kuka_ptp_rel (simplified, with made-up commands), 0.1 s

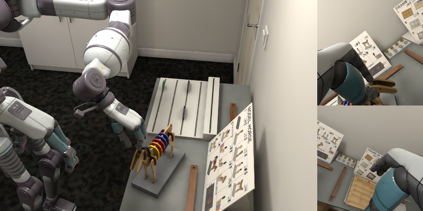R joints 79 78 -41 110 78 -86 28, 600 -478 533, 1 0 -100, 100 0 1, 119, tips 21 -14 152, 30 130 154, 6 130 155. L joints 97 14 -97 100 42 -83 93, 686 -166 276, 13 0 -99, -99 0 -13, 5, tips 21 -40 153, 24 -77 155, 9 -54 92. Torso joints 560. Base. Camera 1032 -919 1152, -24 72 -65, 95 30 -2

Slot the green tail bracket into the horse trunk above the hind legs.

L: PTP_REL {A1 0.01, A2 0.03, A3 0.02, A4 0.12, A5 0.00, A6 -0.08, A7 0.04}
L: GRIP(4.6)
